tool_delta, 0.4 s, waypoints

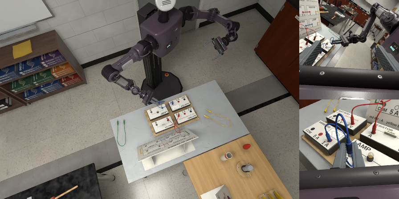R -41 1325 594, 84 36 -40, -43 0 -90, 11. L 348 1046 861, -83 7 -55, -52 -43 74, 110. Base. Camera 1437, -7 90 43, 100 8 0

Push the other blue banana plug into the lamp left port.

R500498532493508502489 L500500500500500500500 B500500500
